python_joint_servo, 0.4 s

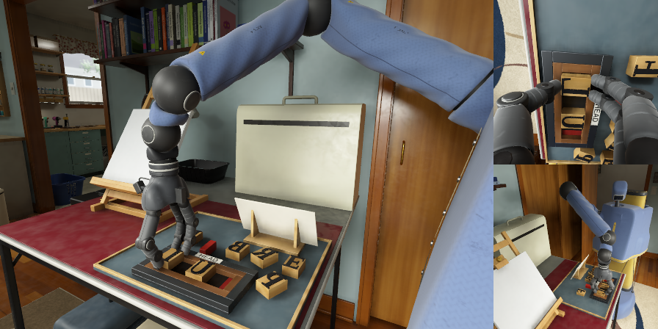R joints 126 -13 -116 98 -51 30 -90, 586 313 54, -1 -1 -100, 39 -92 1, 47, tips 0 -35 177, 15 34 178, -15 34 178. Torso joints 406. Base. Camera 56 525 361, 76 -62 -20, -63 -77 0
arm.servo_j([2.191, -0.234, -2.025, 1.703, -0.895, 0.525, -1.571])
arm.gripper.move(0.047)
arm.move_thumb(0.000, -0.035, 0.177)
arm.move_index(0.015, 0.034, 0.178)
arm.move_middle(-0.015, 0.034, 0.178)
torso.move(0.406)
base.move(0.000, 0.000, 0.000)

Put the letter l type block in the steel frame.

arm.servo_j([2.203, -0.228, -2.016, 1.706, -0.900, 0.533, -1.571])
arm.gripper.move(0.057)
arm.move_thumb(0.000, -0.042, 0.177)
arm.move_index(0.015, 0.041, 0.178)
arm.move_middle(-0.015, 0.041, 0.179)
